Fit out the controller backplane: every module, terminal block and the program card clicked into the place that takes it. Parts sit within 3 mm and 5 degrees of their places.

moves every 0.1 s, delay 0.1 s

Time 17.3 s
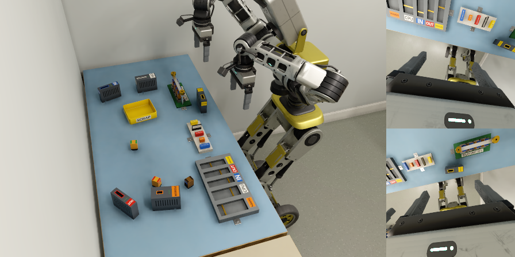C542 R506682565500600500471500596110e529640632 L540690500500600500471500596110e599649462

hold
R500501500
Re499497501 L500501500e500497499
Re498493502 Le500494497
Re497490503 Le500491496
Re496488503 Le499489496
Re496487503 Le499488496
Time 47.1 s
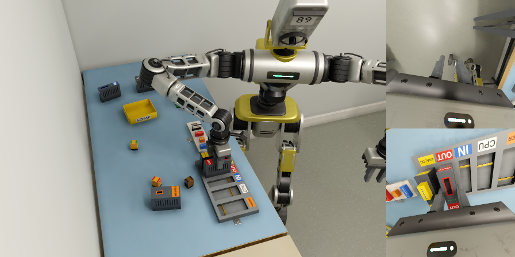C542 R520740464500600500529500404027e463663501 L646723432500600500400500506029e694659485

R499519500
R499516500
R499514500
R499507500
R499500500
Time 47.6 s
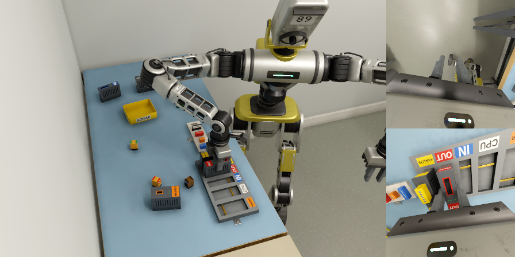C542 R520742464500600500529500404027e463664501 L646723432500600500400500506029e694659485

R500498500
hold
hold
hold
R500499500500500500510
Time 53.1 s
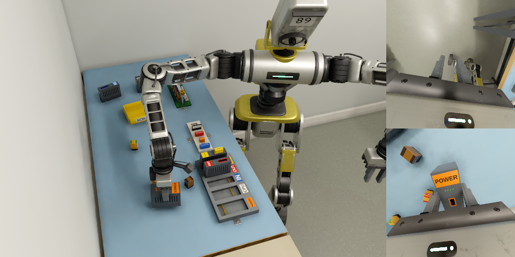C542 R474737431500600500509500400047e462667501 L646723432500600500400500506029e694659485

R514451498500477500500e505482499
R522467498500463500500e506487496
R527480497500457500500
R527489497500456500500
R527495498500456500500
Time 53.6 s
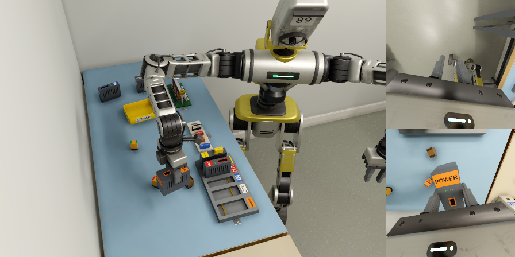C542 R484714430500600500564500423047e466658499 L646723432500600500400500506029e694659485

R527497498500456500500
R527499498500456499500
R527499497500456499500e508497491
R527499497500456500500e510496489
R527499497500456500500e509498490
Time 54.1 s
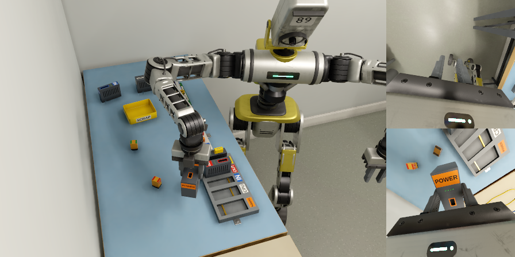C542 R499713428500600500600500497047e470657493 L646723432500600500400500506029e694659485

R527500498500456500500e509500489
R527499498500455500500e510500489
R527499498500455499500e511499489
R526499498500456499500
R526499497500456500500
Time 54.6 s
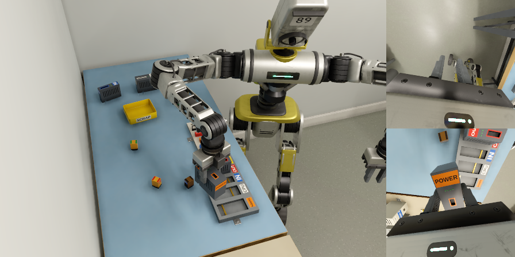C542 R514713427500600500567500574047e476657487 L646723432500600500400500506029e694659485

R527500497500456500500
R527501497500456500500
R525505498499457500500
R522518499500463499500
R517531499500472499500
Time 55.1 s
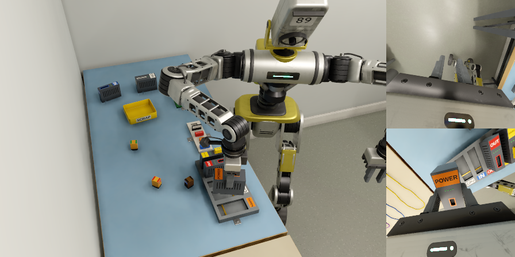C542 R527714426500600500498500600047e482659481 L646723432500600500400500506029e694659485

R509540499500484500500e504516493
R503542500e502515495
R500532500e501512497
R499519500
R499508500
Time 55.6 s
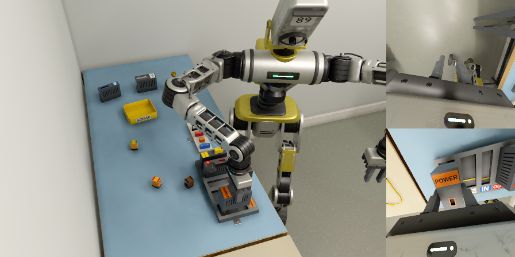C542 R532735425500600500471500596047e484668477 L646723432500600500400500506029e694659485

R500503500
hold
hold
R500499500
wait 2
R500501500
R499503500
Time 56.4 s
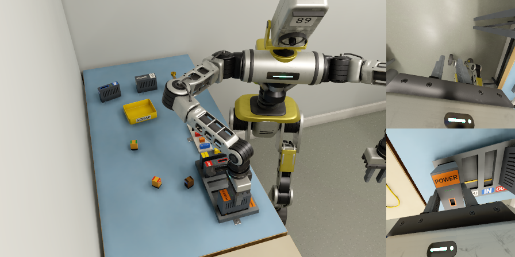C542 R532737425500600500471500596047e484669477 L646723432500600500400500506029e694659485

R499505500
R500506500
R500509500
R500512501
R500517501
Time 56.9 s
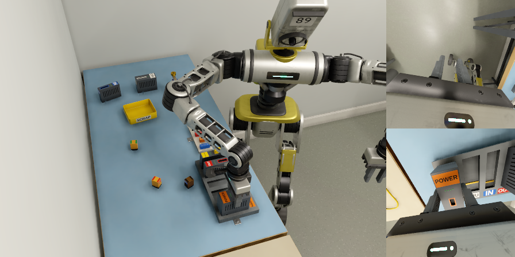C542 R532740425500600500471500596047e484670477 L646723432500600500400500506029e694659485

R500520500
R500520500
R500517500
R500507501
R500500501
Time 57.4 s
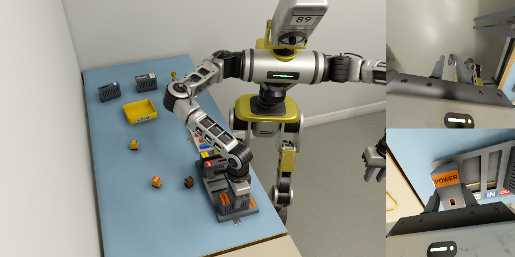C542 R532741425500600500472500596047e484671476 L646723432500600500400500506029e694659485

R500498501
hold
hold
hold
R500499500500500500510
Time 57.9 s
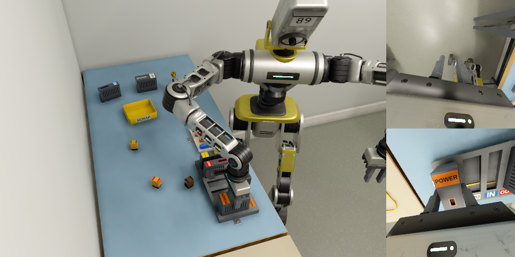C542 R532741425500600499472500596047e484671477 L646723432500600500400500506029e694659485

R500499500500500500506
hold
hold
R500497500
R500482501
